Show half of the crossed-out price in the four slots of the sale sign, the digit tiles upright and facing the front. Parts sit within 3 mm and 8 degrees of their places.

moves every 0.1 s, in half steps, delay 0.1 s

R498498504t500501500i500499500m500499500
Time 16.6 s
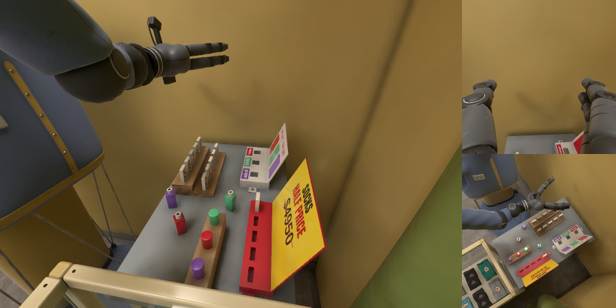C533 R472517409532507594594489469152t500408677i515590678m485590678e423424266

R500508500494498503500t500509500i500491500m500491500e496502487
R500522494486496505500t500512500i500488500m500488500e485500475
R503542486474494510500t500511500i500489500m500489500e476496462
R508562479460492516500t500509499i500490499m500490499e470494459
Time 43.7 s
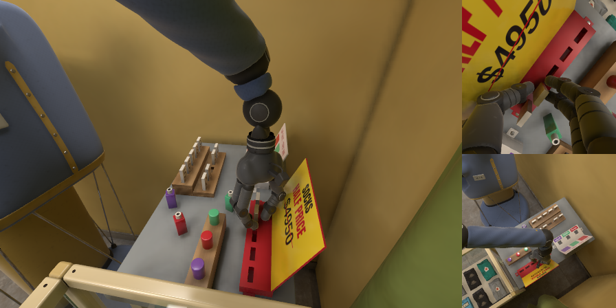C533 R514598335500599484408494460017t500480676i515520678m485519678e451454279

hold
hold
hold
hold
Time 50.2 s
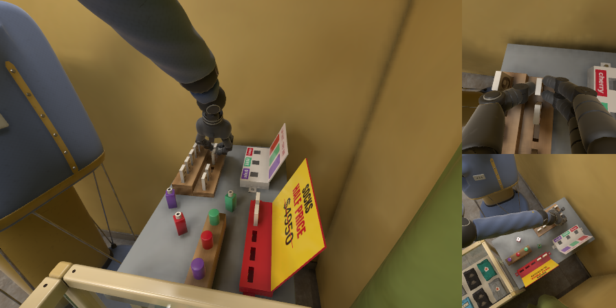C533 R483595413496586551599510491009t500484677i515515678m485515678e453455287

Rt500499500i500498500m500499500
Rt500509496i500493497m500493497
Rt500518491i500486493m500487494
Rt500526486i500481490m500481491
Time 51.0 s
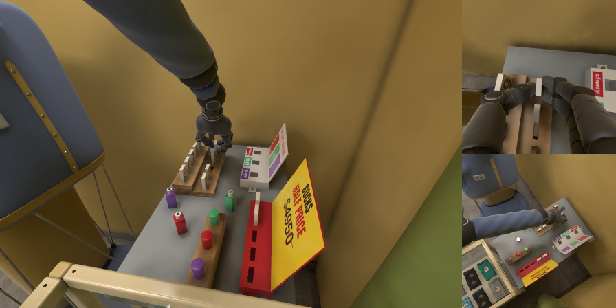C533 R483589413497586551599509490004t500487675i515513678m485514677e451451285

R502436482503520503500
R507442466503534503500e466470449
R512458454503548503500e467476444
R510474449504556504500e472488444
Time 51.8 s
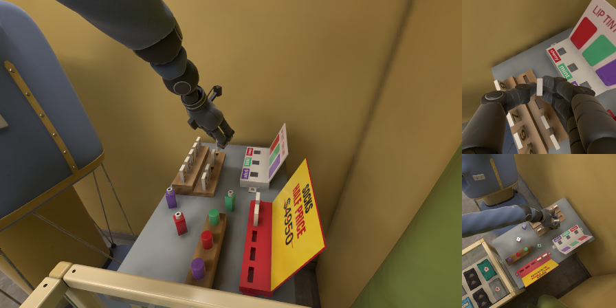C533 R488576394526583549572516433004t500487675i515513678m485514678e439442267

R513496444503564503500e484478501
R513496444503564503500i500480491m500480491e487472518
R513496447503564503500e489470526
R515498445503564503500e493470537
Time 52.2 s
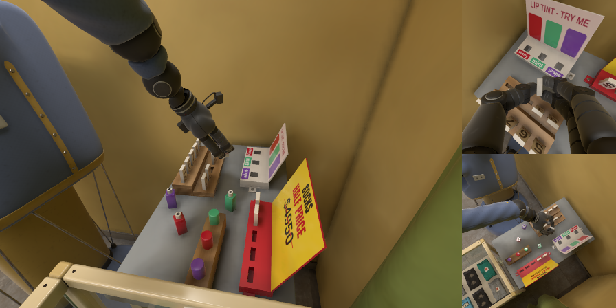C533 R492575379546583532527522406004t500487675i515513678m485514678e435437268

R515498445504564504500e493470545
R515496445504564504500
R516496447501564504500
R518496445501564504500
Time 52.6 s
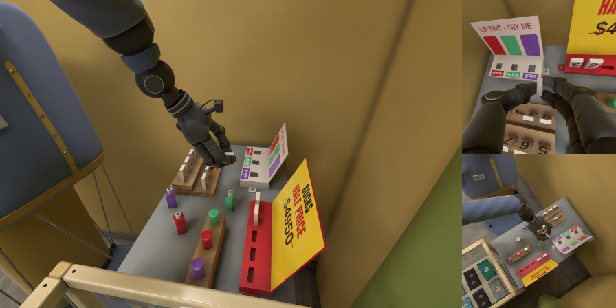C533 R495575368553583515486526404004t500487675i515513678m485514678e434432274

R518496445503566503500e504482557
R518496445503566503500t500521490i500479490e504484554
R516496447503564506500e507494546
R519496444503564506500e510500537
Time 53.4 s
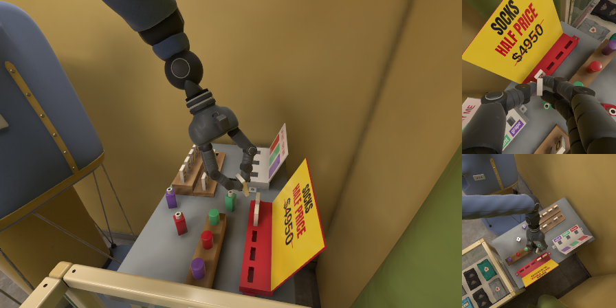C533 R503574341540587472412528461004t500487675i515513678m485514678e436429289

R517508448503560506500
R516518452501556504500
R514532462501544501500
R510548472501532501500
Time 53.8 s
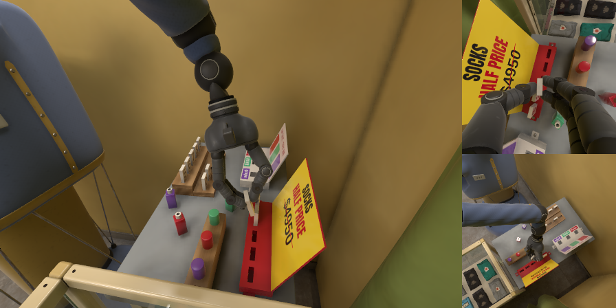C533 R506577329523589461403525502004t500487675i515513678m485514678e440434289

R503550483500520500500e530542505
R500544494500508500500
R499526501
R500510503
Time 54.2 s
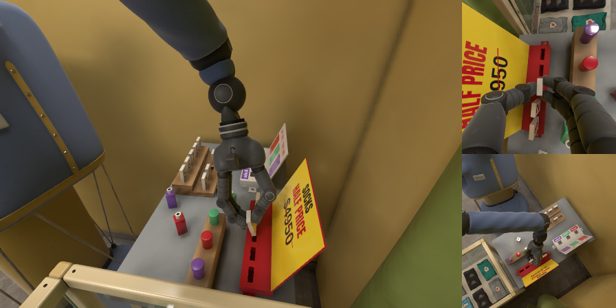C533 R507588325517590460404524515004t500487675i515513678m485514678e447443289

hold
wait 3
R497496503
hold
hold
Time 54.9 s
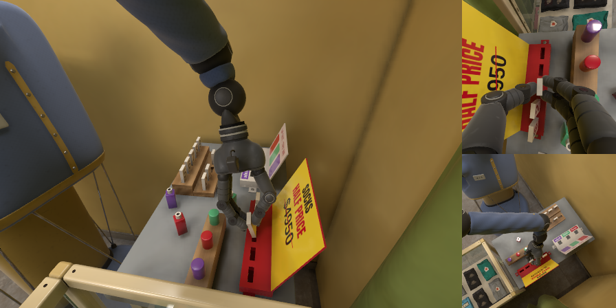C533 R507588326517590460404525514004t500487675i515513678m485514678e447443289

hold
R500500503500502500500
R501504501499504501500
R501508499500506503500
R500506500
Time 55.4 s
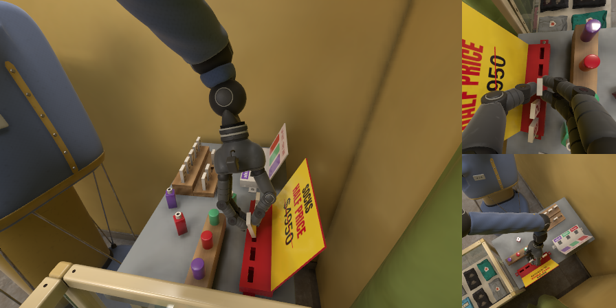C533 R507589325516590459404524516004t500487675i515513678m485514678e448445290

R499504501t500520491m500479490
R496504501
R497504500
R500504500499502501500
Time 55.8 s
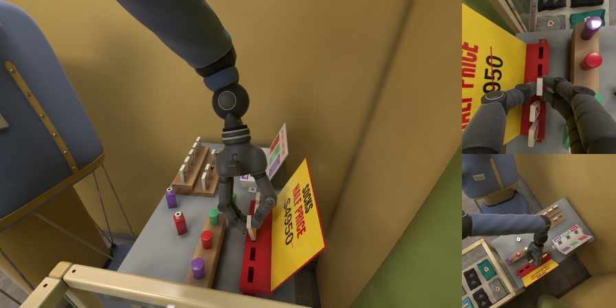C533 R507591325515590459404523517004t500487675i515513678m485514678e448446289

R501506501497502506500
R505506506494502511500
R508504506492504515500
R508504506491504517500
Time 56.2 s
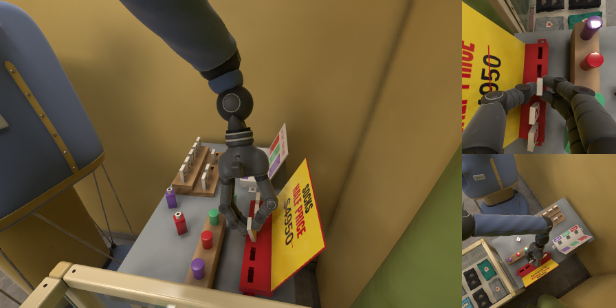C533 R508592325509590457403518518004t500487675i515513678m485513678e451449295

R508506506491504517500
R507508507491502517500
R507506507494502514500
R504504504495502510500
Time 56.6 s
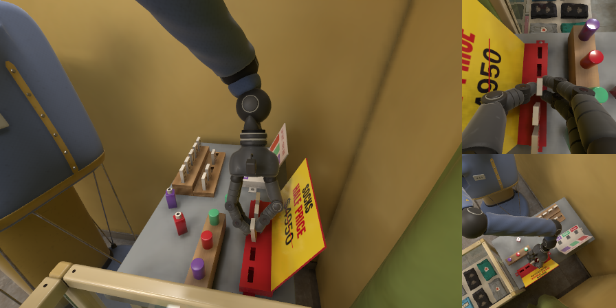C533 R510594326498588452402508520004t500487675i515513678m485513678e454453302

R501502504
R499500501499500501500
hold
hold
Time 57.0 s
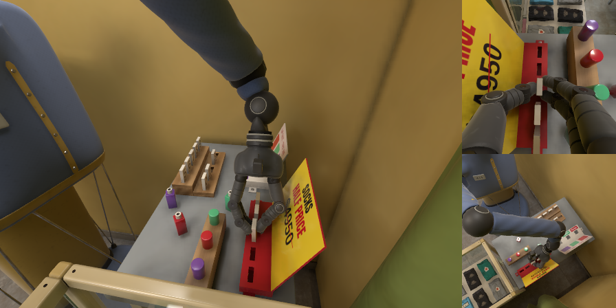C533 R510595326493586450402504521004t500487675i515513678m485513678e456455306

Rt500516493i500483492m500484493
Rt500506498i500493498m500494498
Rt500499500i500501500m500501500
Rt500498500i500502500m500502500
R499500501t500497500i500503500m500503500
Rt500497500i500503500m500503500
hold
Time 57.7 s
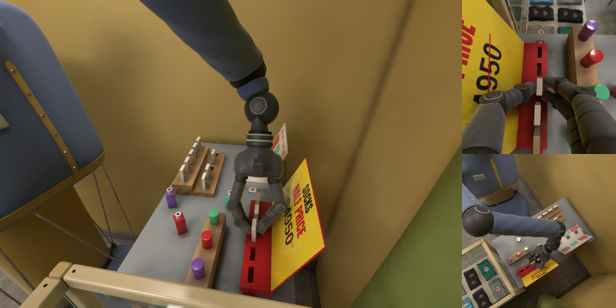C533 R511595326493586450402504521009t500484676i515515678m485516678e456455306

Ri500503500
Rt500499501
Rt500498501m500501500
R499496501
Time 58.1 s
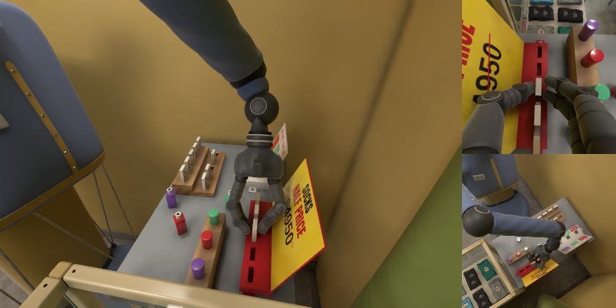C533 R511595326493586450402504521014t500482676i515519679m485518678e456455306

R499482501
R499464501e490480507
R494446505500494500500
R490436512500486500500
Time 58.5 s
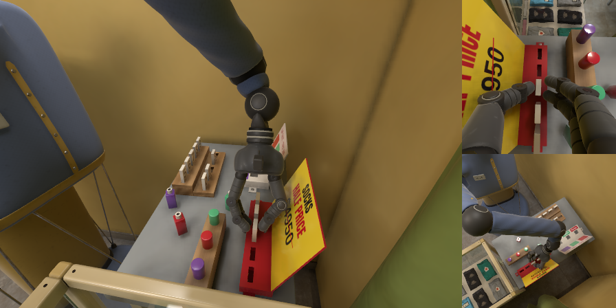C533 R511590326493586450402504520016t500480677i515519679m485519678e453450307

R481442523500472500500
R475456532499458499500
R469472540500448497500
R467484541501444499500e468454495
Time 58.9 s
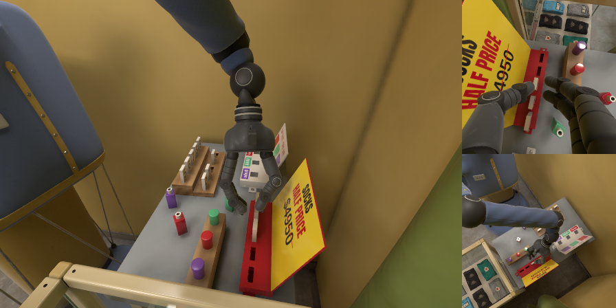C533 R507579332507586450400505495016t500480677i515519679m485519678e445438307

R466492543503440500500
R466494543501440499500
R464496544503440497500
R464496544504438499500e474474469
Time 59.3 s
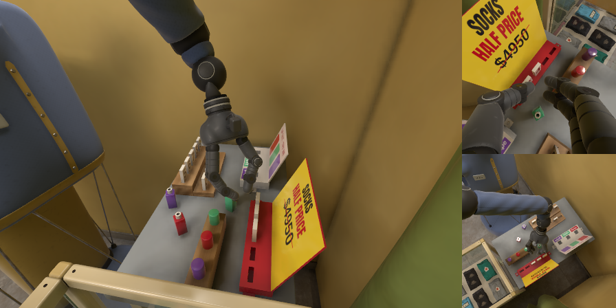C533 R500578341529586459413506452016t500480677i515519679m485519678e439430304

R466496543503438500500
R465496541501440499500
R466498540501440499500
R467496541504438499500e484496439
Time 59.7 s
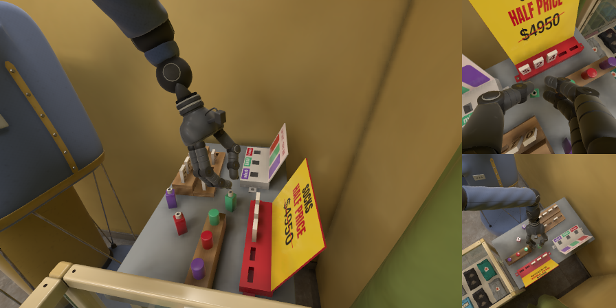C533 R493577350545586477443507418016t500480677i515519679m485519678e434425297

R467496541504438499500
R467496541503440500500
R469496543503438500500
R470496541503438500500e493526408
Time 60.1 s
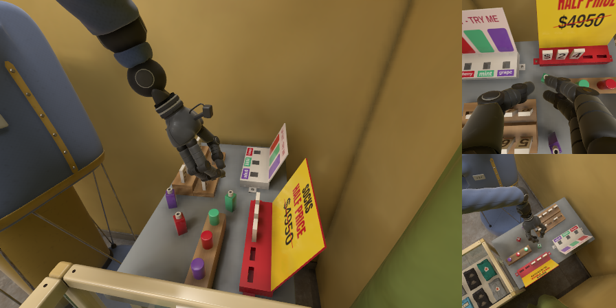C533 R486577360551586501487509401016t500480677i515519679m485519678e431426282

R472498540504440499500e495534406
R472498543503440497500e499542402
R472498543503438500500e501548407
R472498543503438500500e500550412
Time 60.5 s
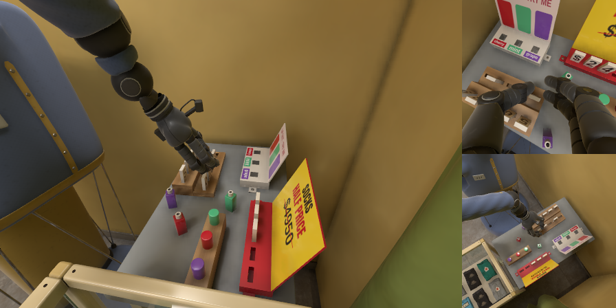C533 R481577368548585522526510404016t500480677i515519679m485519678e431431269

R472498543503438500500e501552422
R472498543503438500500e504552434
R474498543503438500500e508548447
R474498543503438500500e510544461
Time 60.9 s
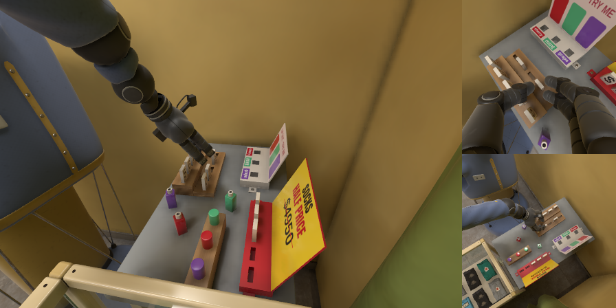C533 R474576378533585542567510427016t500480677i515519679m485519678e431439256

R474498543503440500500e514538476
R476500542503442500500e517532492
R477504540503446500500e523528504
R479508536503452500500
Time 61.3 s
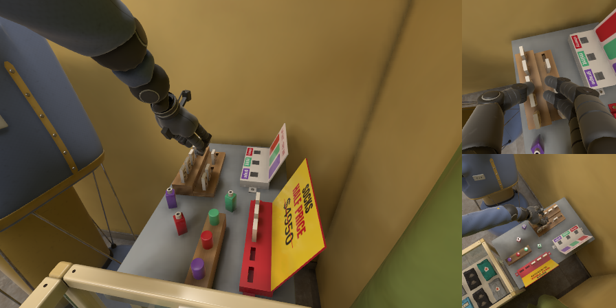C533 R467576388510584554594510468016t500480677i515519679m485519678e435447253

R485512528501466499500
R489516518500478500500
R494510508500488500500
R498502504
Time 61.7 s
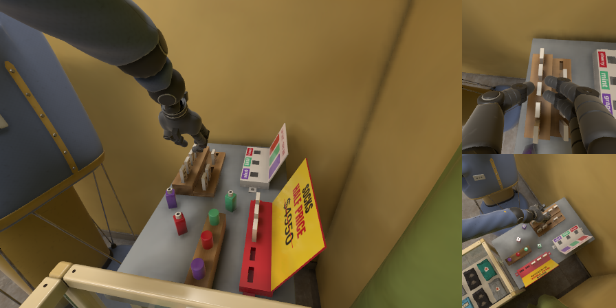C533 R464579393498583555599509490016t500480677i515519679m485519678e438449256

hold
hold
R497514503501500501500
R497530503
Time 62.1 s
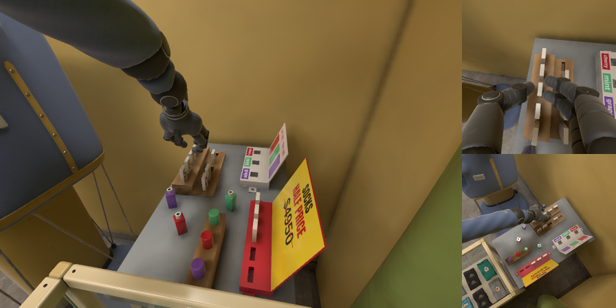C533 R464580393497583556599509492016t500480677i515519679m485519678e439450256

R497536503
R500534503e515520508
R498528504e513516505
R497520503
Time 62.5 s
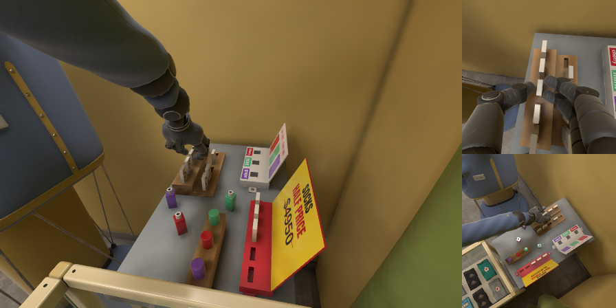C533 R464588393496583556599510492016t500480677i515519679m485519678e443456257

hold
R499502501
hold
hold
Rt500505500i500495500m500496500
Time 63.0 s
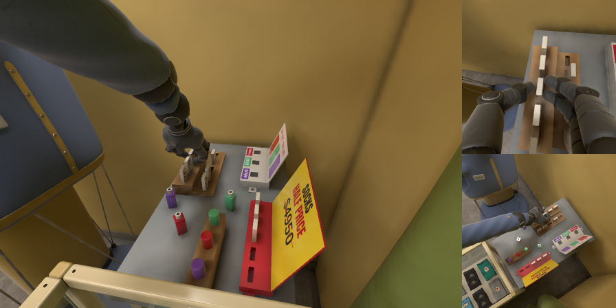C533 R463590393496583556599510492016t500480677i515519679m485519678e443457257

Ri500494500m500495500
Rt500505500i500494500m500495500
Rt500505500i500494500m500495500
Rt500505498i500496498m500496498
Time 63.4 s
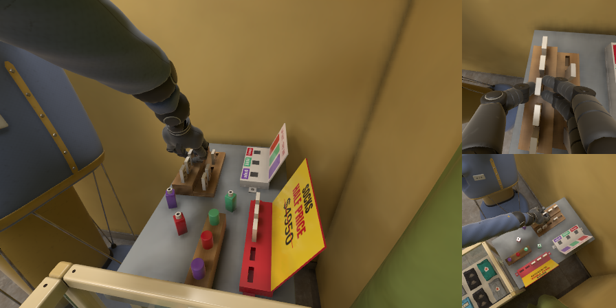C533 R463590393496583556599510492008t500484677i515515679m485515679e443457257

Rt500514493i500489495m500489495
Rt500523488i500482491m500482492
Rt500525487i500480491m500480491
R497496503
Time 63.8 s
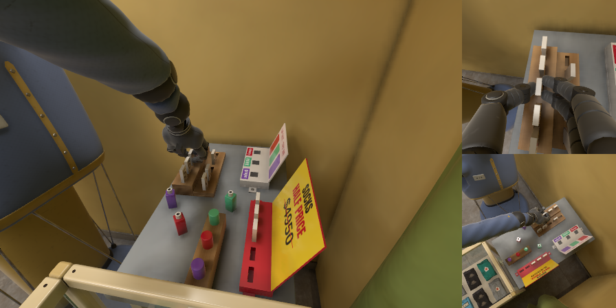C533 R464590393496583556599510492004t500487676i515513678m485514678e443457257

R497478503i500480491
R499460501m500480491
R500444497499504501500t500523488
R503436492500512503500
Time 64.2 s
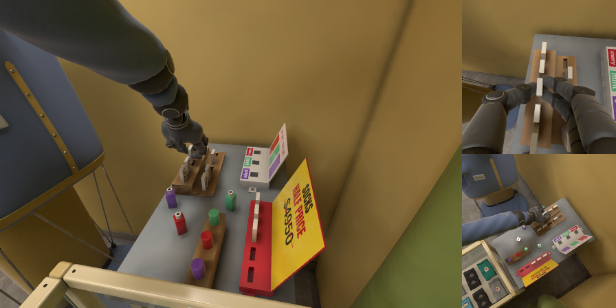C533 R463584393497583556599510492004t500488676i515513678m485514678e441454256

R512438478503528503500e456468459
R518452464504544502500
R521468456504554502500
R523484451504560504500
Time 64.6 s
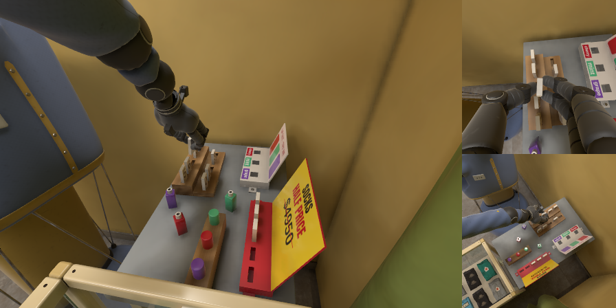C533 R467572387510582557594512467004t500488676i515513678m485514678e432447249

R526496451504562504500e473492471
R526500451506562503500e478486485
R523500451506564503500e482480498
R524500450503564503500
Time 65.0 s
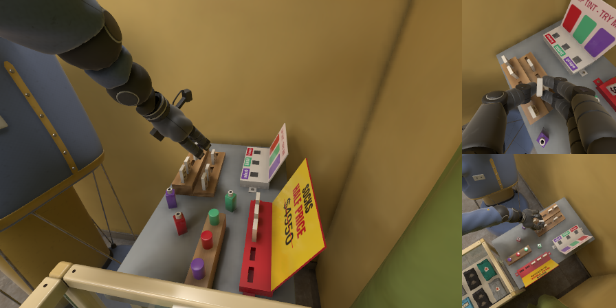C533 R474571373535580549564518425004t500488676i515513678m485514678e425443242

R526502451503564503500
R526502451503564503500e498462542
R527502450503564503500e501454559
R527500453503564503500e504452572
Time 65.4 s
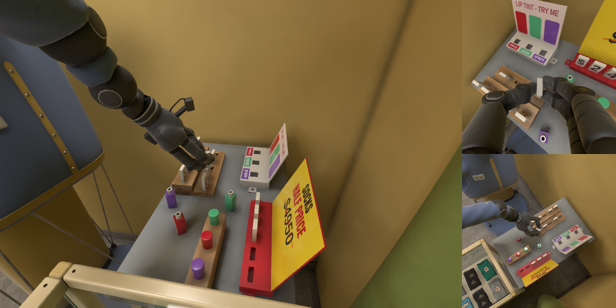C533 R480572361552580531522522405004t500488676i515513678m485514678e424435251

R527500453503566503500e508452582
R527502450503566503500e508456588
R529500452503564503500e509460590
R529500452501564504500e512468587
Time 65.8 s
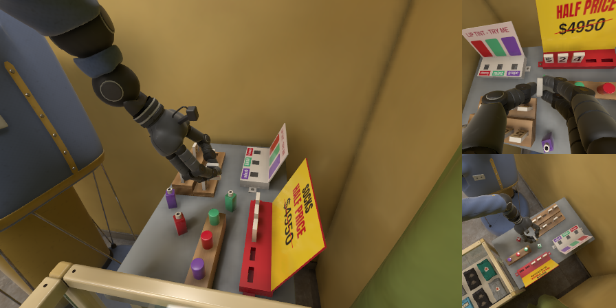C533 R486572351559580510480526406004t500488676i515513678m485514678e425428263

R529502452503566506500e514480580
R531502452504566504500e514488571
R531500452503566503500
R529500452501564504500
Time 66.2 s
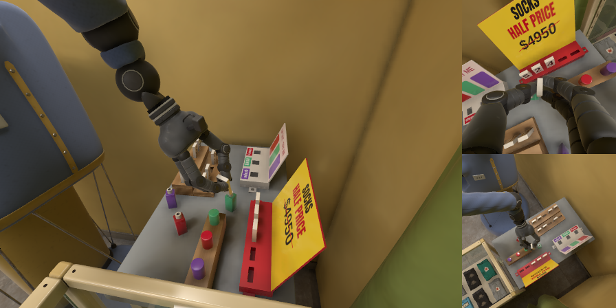C533 R493573337554583482433529431004t500488676i515513678m485514678e428422282

R530500450503564506500
R532500449503564506500
R531502452501564504500e527522526
R530506453503562503500e530528524
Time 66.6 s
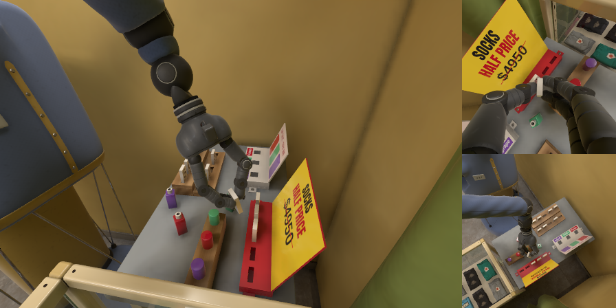C533 R500573325537585463408527471004t500488676i515513678m485514678e433426287

R528516457503558503500t500522489i500479490m500479490e536538513
R524530461503550503500e541548506
R519544471503538503500e542552504
R512552481500526503500
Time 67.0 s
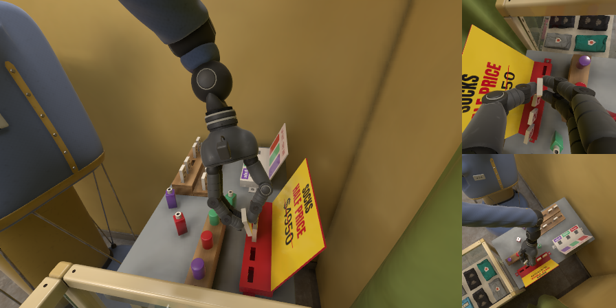C533 R505579317521587455403525505004t500488676i515513678m485514678e438432288

R506548492500514500500
R500536500
R497518503
R497504503
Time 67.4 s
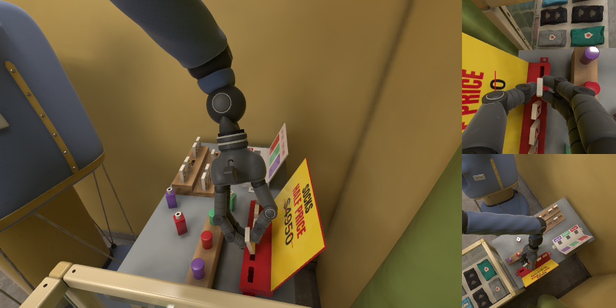C533 R506588315516587454404525514004t500488676i515513678m485514678e445441289

hold
hold
hold
R499502501499502499500
R499508501499504499500
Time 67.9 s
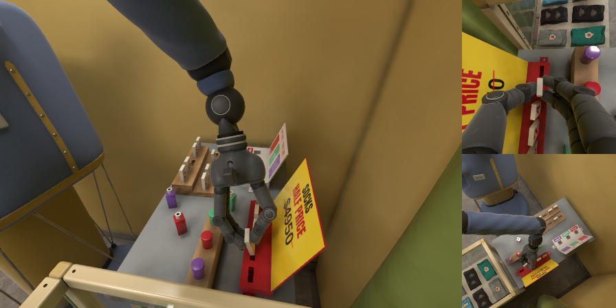C533 R506589314516587454404525514004t500488676i515513678m485514678e445441288

R499508501499504499500
R499504501
R497504500
R497504500
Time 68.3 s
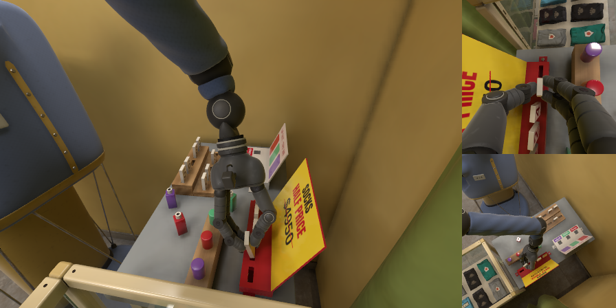C533 R506591314516587453405526516004t500488676i515513678m485514678e446443289

R499504501499500501500
R501502501497502506500
R504504504495502510500
R507506504492504515500
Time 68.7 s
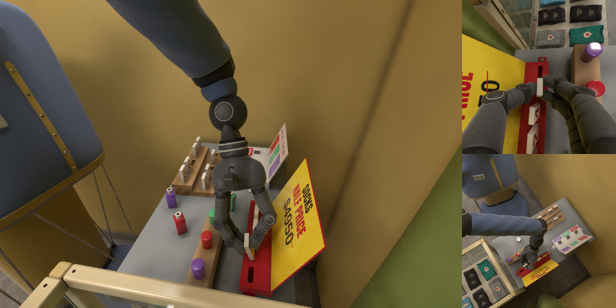C533 R506592314512587451404523517003t500488676i515513678m485514678e448445292

R508508506491504517500
R510508507491504517500
R507506507492504518500
R505504506492502515500
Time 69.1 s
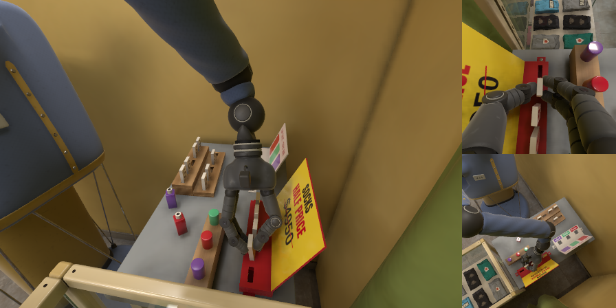C533 R508594315501585447402512518003t500488676i515513678m485514678e451448299

R504506504494502511500
R501504504
R500500503499500501500
hold
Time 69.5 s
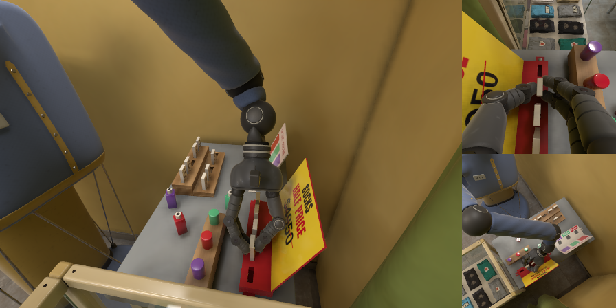C533 R509595315494583444402506520003t500488676i515513678m485514678e454453305

hold
Rt500517492i500482492m500483493
Rt500507497i500493497m500493497
Rt500499500i500501500m500501500
Rt500498500i500502500m500502500
Rt500497500i500503500m500503500
Rt500497500i500503500m500503500
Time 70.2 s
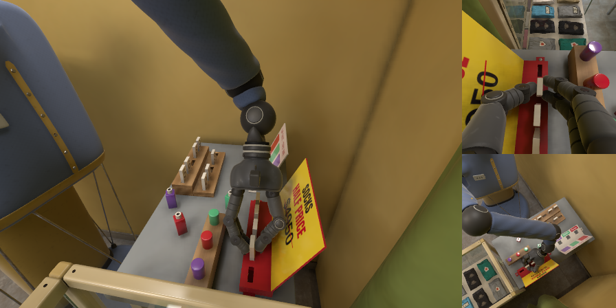C533 R509595315494583444402506519008t500485676i515516679m485516678e454453305

hold
Rt500498500i500502500m500501500
Rt500498501
Rt500498501
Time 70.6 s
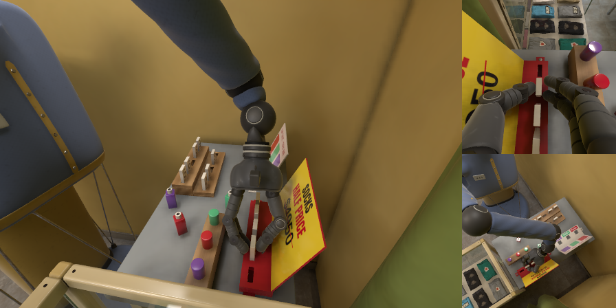C533 R509595315494583444402506519013t500482676i515518679m485518678e454453305

R499496501
R499482501t500499500e496490507
R497464503t500499500
R496446507500494500500
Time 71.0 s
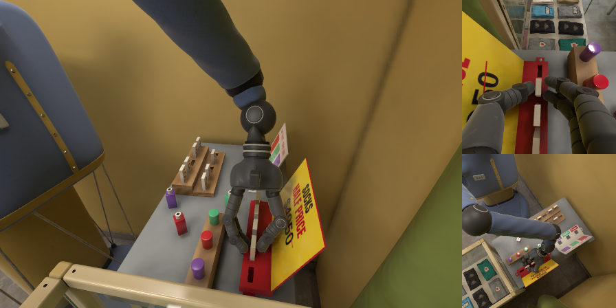C533 R509594315494583444402506519015t500481677i515519678m485518678e454451306

R491436511500486500500
R482440519500472500500
R472454526500458500500
R466470531500450500500e461446496
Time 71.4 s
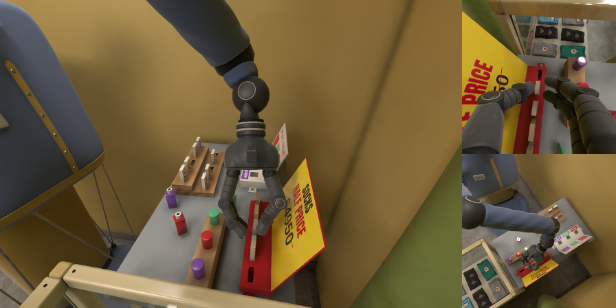C533 R506581318503583444400506503016t500480677i515519678m485518678e445438305

R466482534501444499500
R466490537501440499500
R465494535500440500500
R463496534501440501500e470470471
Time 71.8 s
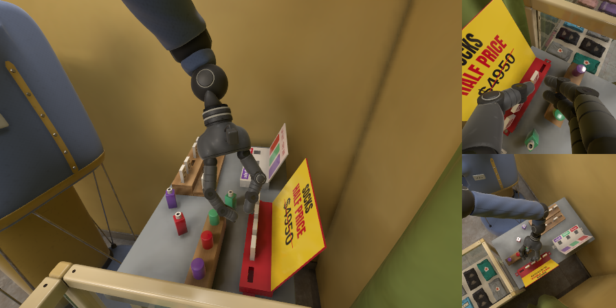C533 R499577325527583451408507461016t500480677i515519678m485518678e437428303

R463498534503440500500e470472459
R465496535503440500500e474478451
R465496535503440500500e477486440
R465496535503438500500e477492428
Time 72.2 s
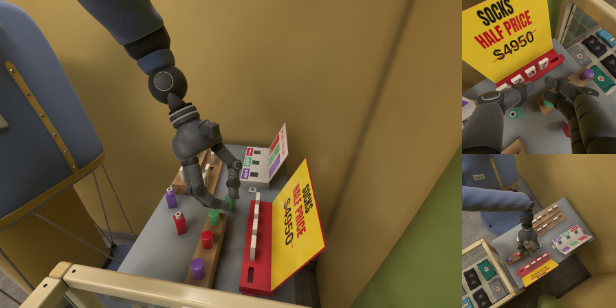C533 R492577333546583468435507424016t500480677i515519678m485518678e431422294

R466496534503438500500e478502414
R468496533503440500500e480510402
R468496533503440500500
R468496533501438499500
